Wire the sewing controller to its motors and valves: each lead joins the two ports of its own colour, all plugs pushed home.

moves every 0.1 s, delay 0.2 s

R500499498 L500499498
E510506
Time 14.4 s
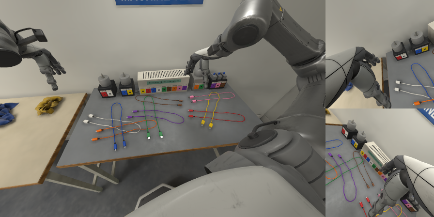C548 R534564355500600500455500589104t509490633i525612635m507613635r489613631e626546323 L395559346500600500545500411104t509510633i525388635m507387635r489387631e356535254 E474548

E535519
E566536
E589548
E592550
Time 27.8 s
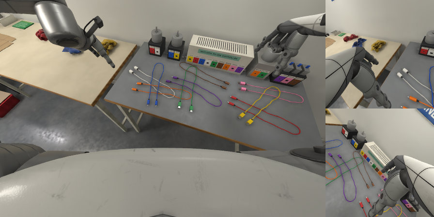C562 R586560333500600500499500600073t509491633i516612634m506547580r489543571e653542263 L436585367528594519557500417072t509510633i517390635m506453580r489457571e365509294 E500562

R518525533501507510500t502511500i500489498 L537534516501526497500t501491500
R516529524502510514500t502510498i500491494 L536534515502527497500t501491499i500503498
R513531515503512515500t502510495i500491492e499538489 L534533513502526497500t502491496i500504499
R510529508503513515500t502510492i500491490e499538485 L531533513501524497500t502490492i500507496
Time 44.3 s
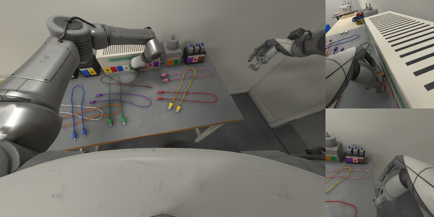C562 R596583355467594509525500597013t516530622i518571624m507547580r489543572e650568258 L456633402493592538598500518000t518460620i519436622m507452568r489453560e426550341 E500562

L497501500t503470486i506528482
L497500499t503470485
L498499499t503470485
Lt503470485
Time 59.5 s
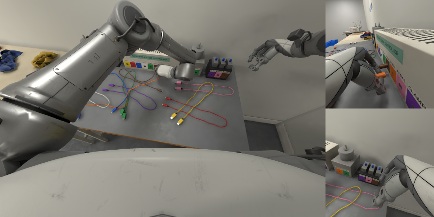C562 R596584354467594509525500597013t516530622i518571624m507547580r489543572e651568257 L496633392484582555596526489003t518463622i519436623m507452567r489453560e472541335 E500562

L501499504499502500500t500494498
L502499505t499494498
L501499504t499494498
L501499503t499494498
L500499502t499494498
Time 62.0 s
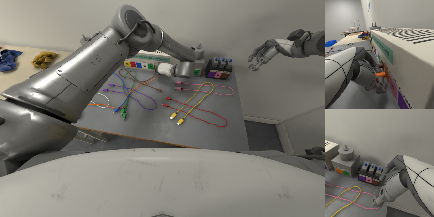C562 R596584354467594509525500597013t516530622i518571624m507547580r489543572e651568257 L497633396485582555596526487000t518460621i519437623m507452568r489453561e473543335 E500562

L500499508t503471486
L500499508t503471486
L499500508t503471485
L498501507t503471486
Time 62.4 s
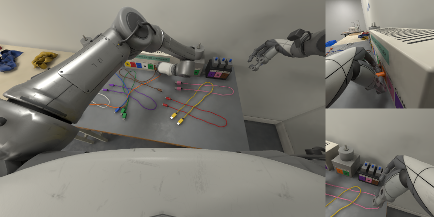C562 R596584354467594509525500597013t516530622i518571624m507547580r489543572e651568258 L497633398485583554596526487000t518460621i519437623m507452567r489453560e474544335 E500562

L497502507t503471486
L497501504t503471486
L498499500t503471486
L499498499t503471486
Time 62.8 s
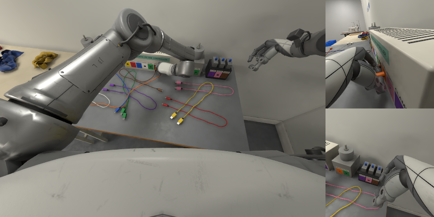C562 R596584355467594509525500597013t516530622i518571624m507547580r489543572e651569258 L497634399485582555596526487000t518460620i519437622m507452567r489453560e474545336 E500562

L499498498t503471486
Lt503471486
L499498499t503471486
Lt503473488i506526483
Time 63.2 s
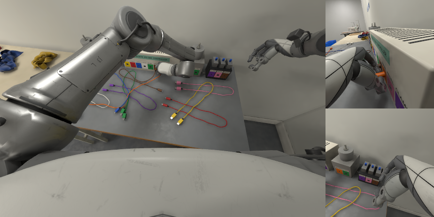C562 R596584354467594508525500597013t516530622i518571624m507547580r489543572e651568257 L497633397485582555596526487000t518461620i519437622m507452567r489453560e473544335 E500562

L499498499t502478491i504522487m500499499r500499499
Lt502482493i504518490
Lt501492497i502509496r499500500
Lt500500499i500501500m500501501r500501501
Li500500499
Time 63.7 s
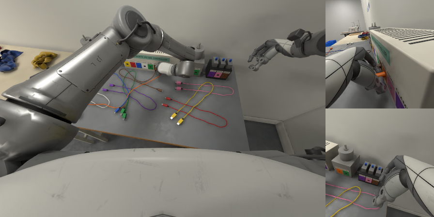C562 R596584354467594508525500597013t516530622i518571624m507547580r489543572e651568257 L497633397485582555596526487001t518461621i519437623m507451567r489452559e473544335 E500562

Lt500500499i500500499
Li500500499
Lt500501500i500499500
Lt499505500i499495500m500500502r500501501
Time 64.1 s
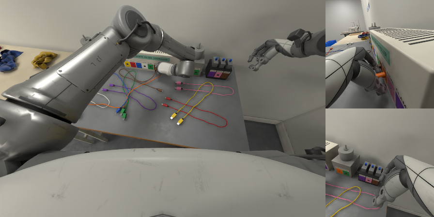C562 R596584354467594509525500597013t516530622i518571624m507547580r489543572e651568257 L497633397485582555596526487004t518463621i519435623m507452568r489453560e473544335 E500562

Lt499507501i499493500m500501506r500502505
Li499495500m500501506r500503507
Lm500500507r500502508
Lt500501501m500500506r500501506
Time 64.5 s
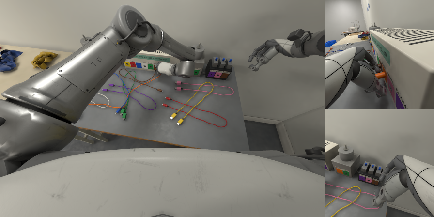C562 R596584354467594509525500597013t516530622i518571624m507547580r489543572e651568257 L497633397485582555596526487011t517468621i518429623m507453571r489455563e473544335 E500562

Lm500500506r500500504
hold
hold
L499497497
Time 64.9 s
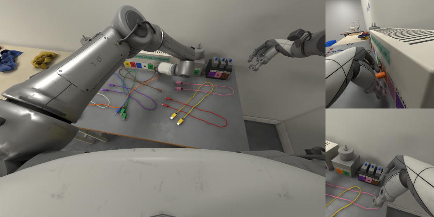C562 R596584354467594509525500597013t516530622i518571624m507547580r489543572e651568257 L497633397485582555596526487014t516470622i518428623m507453579r489457570e473544335 E500562

L499496495
L499493490
L500489485
L500485480
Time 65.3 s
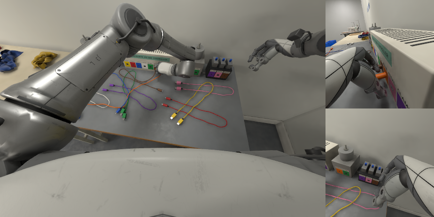C562 R596584354467594509525500597013t516530622i518571624m507547580r489543572e651568257 L497632396485582555596526487014t516470622i518428623m507453580r489457571e473543335 E500562

L500483476
L500484477
L500486481
L499491488
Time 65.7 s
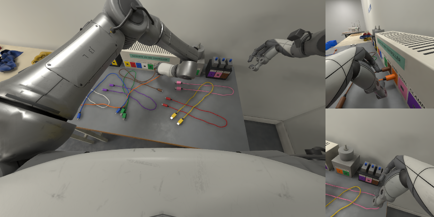C562 R596584354467594508525500597013t516530622i518571624m507547580r489543572e651568257 L497626388486582555596526487014t516470622i518428623m507453580r489457571e472536335 E500562

L499496495
L499499498
hold
hold
Rt500499502i500503503
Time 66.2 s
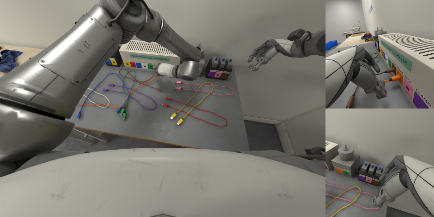C562 R596584354467594508525500597013t516530622i518571624m507547580r489543572e651568257 L497624384485582555596526487014t516470622i518428623m507453580r489457571e471532335 E500562

Rt498491508i498514509
Rt495476512i498528512
Rt494467509i499535507
Rt495471503i501523502
Ri501513498
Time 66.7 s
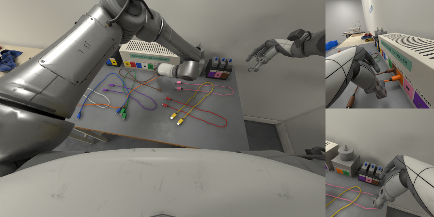C562 R596584354467594509525500597039t513515633i515593636m507547580r489543572e651568257 L497623384485582555596526487014t516470622i518428623m507453580r489457571e471532335 E500562

Rt499492498
hold
Rt500501500i500499500
Rt501505501i500496501 L492492494
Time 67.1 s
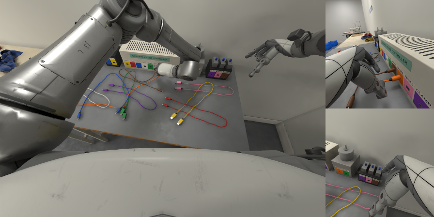C562 R596584354467594509525500597072t509492633i516612634m507547580r489543572e651568257 L497624384485582555596526487014t516470622i518428623m507453580r489457571e471532335 E500562

Rt502509501i500493501 L481481486
Rt502511500i500491500 L468472480500502500500
Rt502510500i500489500 L457469477499504500500
Rt502510500i500490500 L448469477498508499500
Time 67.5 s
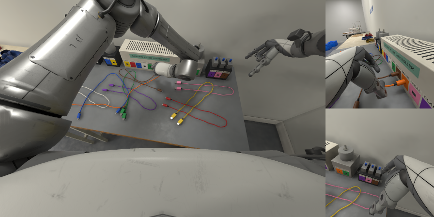C562 R596584354467594508525500597063t510498634i517606636m507547580r489543572e650568257 L493619380486582555596526486014t516470622i518428623m507453580r489457571e468528335 E500562

Rt502510500i500490500 L443471479496512498500
R490505503t502511500i500489500 L439473481495516498500
R476513508500499500500t502511500i500489500 L437475482495519498500
R463522513500497501500t502510500i500489500 L436477484495520498500
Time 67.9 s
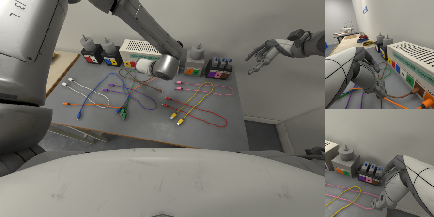C562 R596584354467594509525500597043t512510634i517593635m507547580r489543572e651568257 L472607372496584554593523472014t516470622i518428623m507453580r489457571e449509335 E500562

R454527516501496502500t501509500i499489500e484527533 L436479485494521498500
R449530518501495502500t501507500i499489500e479533536 L438481485493521498500e404475452
R447531519501494502500t501506500i500493500e474535537 L438482486493522498500e399484437
R447532518501493503500t501507500i500495500e472534534 L438483487493522499500e403493424
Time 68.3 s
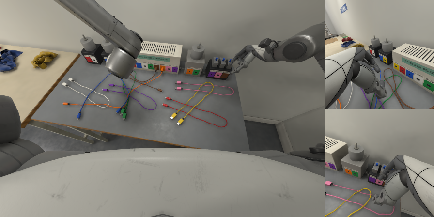C562 R580594360465593507521500598024t514522634i516579635m507547580r489543572e647575266 L447598365514588545581516443014t516470622i518428623m507453580r489457571e417492324 E500562

R449532518501493503500t500504499i501493498r500500499e470533530 L441484488494522500500e406509412
R453532517501494503500t500499500i500498500e470531527 L445485488494521500500e415526408
R457531515501495502500t500500501i500499500e471528523 L447486490494520500500e433536412
R463529513501496502500t500507499i500495499e473524517 L453487492495519500500e452538426
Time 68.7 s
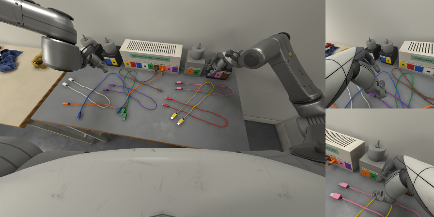C562 R559608368461592504511500599014t515529634i517571635m507547580r489544571e636588281 L424592359527592529559509419014t516470622i518428623m507453580r489457571e376489293 E500562

R469527512501496502500t503527492i504475491m500500497r500500497e476520513 L459487494495517500500e467538441
R476525509t500501500i499500500m500500501r500500501e480517509 L466489495496514501500e479532457
R483522507500499501500m500500501r500500501e484514506 L472490495497512501500
R490514504 L482492495498508500500
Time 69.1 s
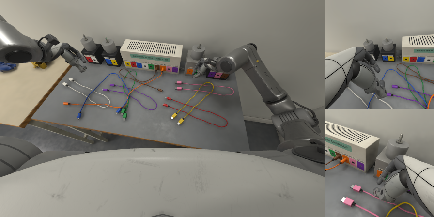C562 R544620374458591502504500600000t517542631i519557631m507547579r489544570e626598289 L406587355532594514536502407014t516470622i518428623m507453580r489457571e354504261 E500562

L492495497
R501501499 L499498498500501500500
hold
hold
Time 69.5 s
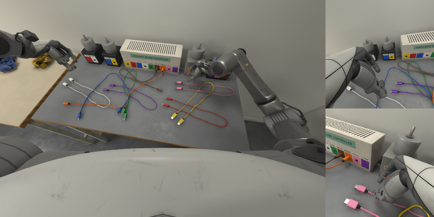C562 R540625375458591501504500600012t515530634i516570635m507547581r489544571e621602290 L399585354533594509527500404014t516470622i518428623m507453580r489457571e351512251 E500562

hold
L501499499
R502499499 L503499499
R503499499
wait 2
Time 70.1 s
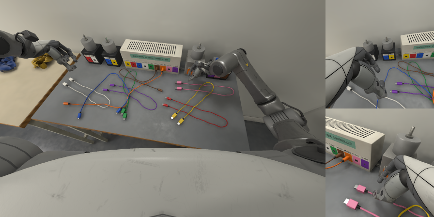C562 R540625375458591501504500600012t515530634i516570635m507547581r489544571e621602290 L399585354533594509527500404014t516470622i518428623m507453580r489457571e351511251 E500562

hold
R485509499500501500500
R470519498500502500500
R469526498
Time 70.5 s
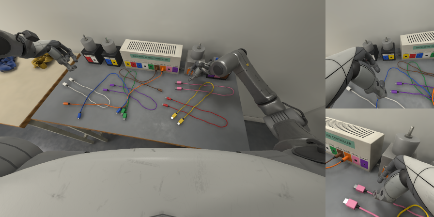C562 R540625375458591501504500600012t515530634i516570635m507547581r489544571e622602290 L400585354533594509527500404014t516470622i518428623m507453580r489457571e351511251 E500562

R478526498e481519500
R489523498
R496518498
R500510499
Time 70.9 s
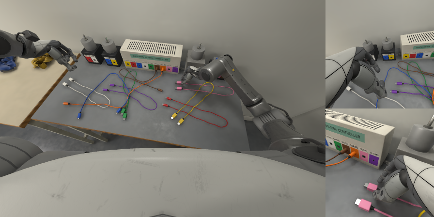C562 R529634375458591502506501600012t515530634i516570635m507547581r489544571e614609291 L400585354533594509527500404014t516470622i518428623m507453580r489457571e351511251 E500562

hold
hold
hold
Rt500500501i500500501
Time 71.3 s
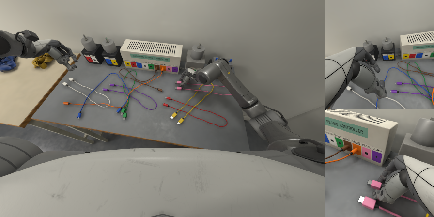C562 R528637376457590502506500600011t515532634i516570635m507547581r489544571e612610292 L400585354533594509527500404014t516470622i518428623m507453580r489457571e351511252 E500562

R501507499t500503501i500497501
Ri500496500
Rt501505500i501494500
Rt501506500i501493500
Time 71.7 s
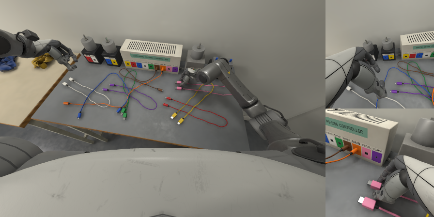C562 R528637376458591502506501600011t515531634i516569636m507547581r489544571e612610292 L400585354533594509527500404014t516470622i518428623m507453580r489457571e351511252 E500562

Rt501506500
Rt500502499i500498499
Rt501511497i501491497m500500498r500500499
Rt502519494i503483493m500500496r500500497
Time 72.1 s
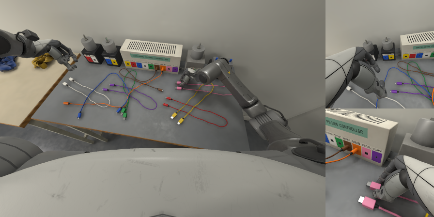C562 R528637376458591501505501600007t515532635i517564636m507547581r489544571e612610292 L400585354533594509527500404014t516470622i518428623m507453580r489457571e351511253 E500562

Rt503525492i504478491
Rt503525491m500500497r500500497
Rt503525491m500500497r500500497
Rt503525491m500500497r500500497
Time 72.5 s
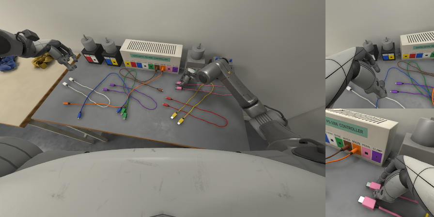C562 R528637375458591501505501600006t516532634i517561635m507547577r489544569e612610292 L400585354533594509527500404014t516470622i518428623m507453580r489457571e351511253 E500562

Rt503525492m500500497r500500497
Rt503525492m500500497r500501497
Rt503525492m500500497r500501497
R501505500t503525492m500500497r500501497
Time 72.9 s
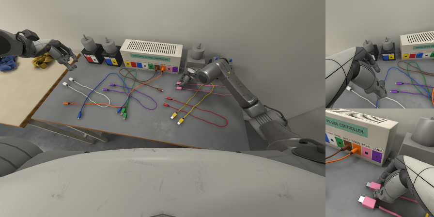C562 R528637375458591501505501600005t516533634i517561635m507547574r489544565e612610292 L400585354533594509527500404014t516470622i518428623m507453580r489457571e351511253 E500562

R501500500t503525492m500500497
R501493500t503525492m500500497r500501498
R501481500t503524492m500501497
R501469499t501517495i502485494r500501499e501491509
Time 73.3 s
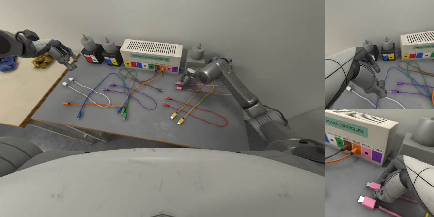C562 R528637375458591501506501600005t516533634i517561635m507548571r489545562e612610292 L400585354533594509527500404014t516470622i518428623m507453580r489457571e351511252 E500562

R500465498501500500500t501511497i501491497r500501499
R500469498t501511497
R501481499t501512497
R501493500t501511497
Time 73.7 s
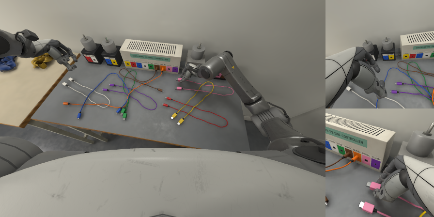C562 R528627375458591502506500600006t516533634i517562635m507549568r489546560e613607294 L400585354533594509527500404014t516470622i518428623m507453580r489457571e351511251 E500562

hold
hold
R495491499500513500500t501511497
R489484500500526500500t501511497e472509517
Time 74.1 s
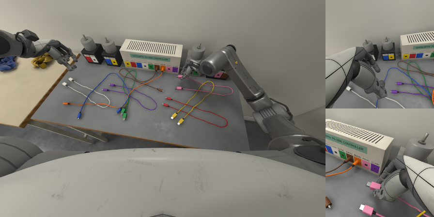C562 R528622375458591502506500600006t516533634i517562635m507549568r489546560e614605296 L400585354533594509527500404014t516470622i518428623m507453580r489457571e351511251 E500562

R484483500500534500500t501512497i502489496e465504526
R482488499500536499500t501515496i502486495e467490535
R482491499501536499500t501517495i503484494e468477543
R483494500500536499500t501520494i503482493e467468547
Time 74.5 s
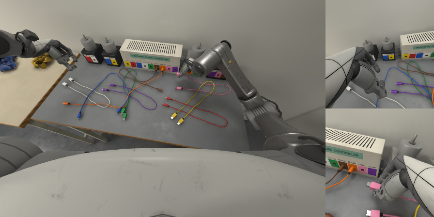C562 R524618376460590514535501594006t516533634i517562635m507549568r489546560e605606302 L400585354533594509527500404014t516470622i518428623m507453580r489457571e351511251 E500562

R485496500500533499500t502522493i504480492e467463545
R484497500500530499500t502524492i504478490e470436552
R485499500500530500500t502523492e467408557
R488498502499534499500t502522492e455405550
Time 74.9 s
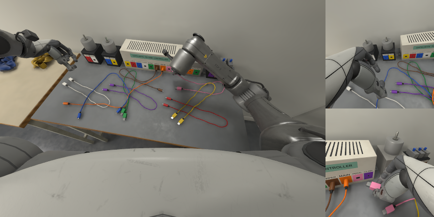C562 R518616376472590532575500566005t516534634i518562635m507549568r489546560e593595319 L400585354533594509527500404014t516470622i518428623m507453580r489457571e351511251 E500562

R490499503499537499500t502523492e442423535
R488501504499537499500t502523492e440449521
R488505507499534500500t502523492e443471511
R489511511499530500500t503523492e450488504
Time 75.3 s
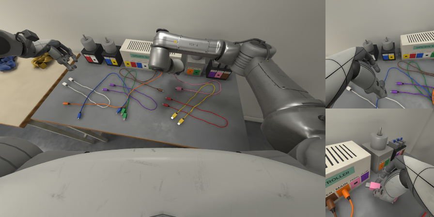C562 R512617377489590542597500525005t516534634i521562635m507549568r489546560e575561338 L400585354533594509527500404014t516470622i518428623m507453580r489457571e351511251 E500562

R493517514500522500500t503523492e458495501
R498523515500511500500e470496500
R502522514e480496500
R503517510e489496499
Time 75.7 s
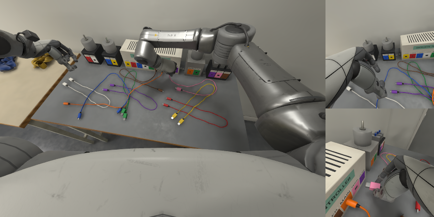C562 R508622382508590542598499482005t516534634i521562635m507549568r489546560e555554341 L400585354533594509527500404014t516470622i518428623m507453580r489457571e351511251 E500562

R502511505e492498499
Re496499499
R501500500t504520494i500481492
Rt504513496i499488495
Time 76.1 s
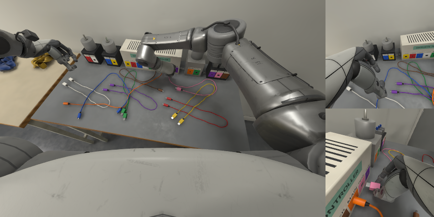C562 R509630387509590542598499479005t516534634i521562635m507549568r489546560e549552341 L400585354533594509527500404014t516470622i518428623m507453580r489457571e351511251 E500562

Rt504510497i498490496
Rt504511497
Rt504511497
Rt504511498
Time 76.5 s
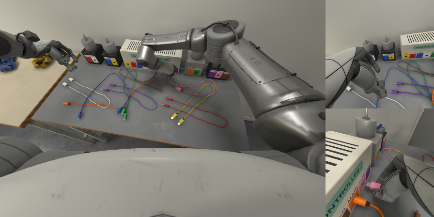C562 R509630387509590542598499480006t516534634i518563635m507549568r489546560e549552341 L400585354533594509527500404014t516470622i518428623m507453580r489457571e351511251 E500562

R501496496500495500500t504511498
R502491492500488500500t504511498e510480502
R504489488500483501500t504512496e514473503
R505491486500482500500t504515495i502486495 Le500501503
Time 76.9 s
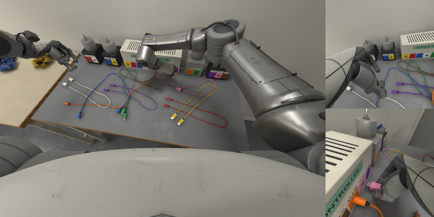C562 R509630387508590542598499482006t516533635i517563635m507549568r489546560e550551341 L400585354533594509527500404014t516470622i518428623m507453580r489457571e351511251 E500562

R505493486500481500500t505517495i503484494
R505494487500481500500t504519494i503482493
R506498486499482500500t505521493i504480492
R506497486499482500500t505523492i504478490
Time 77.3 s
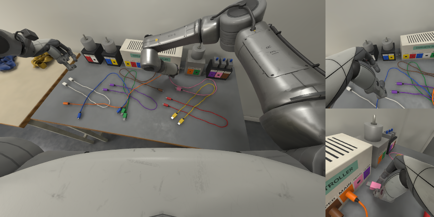C562 R510626382497590543600500508005t516534634i517563635m507549568r489546560e557540342 L400585354533594509527500404014t516470622i518428623m507453580r489457571e351512251 E500562

R507498486499482500500
R507498485499481500500i503477490
R506498485500481500500i503478491
R507499485500481500500
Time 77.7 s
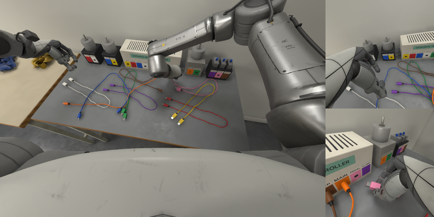C562 R511625376486591540594500534005t516534634i518562635m507549568r489546560e565535341 L400585354533594509527500404014t516470622i518428623m507453580r489457571e351512251 E500562

R507501485500482500500
R507502484499482500500
R507502484499481500500
R507502483500481500500
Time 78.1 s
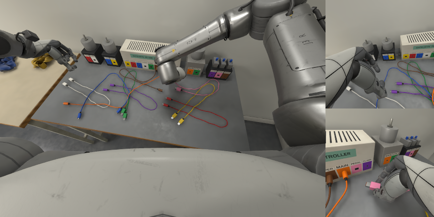C562 R513625370475591534581500559005t516535634i520562635m507549568r489546560e573530340 L400585354533594509527500404014t516470622i518428623m507453580r489457571e351512251 E500562

R508505481500482500500
R507508479500483500500
R507512478500487500500t506522493i501477490
R506517477t506522493
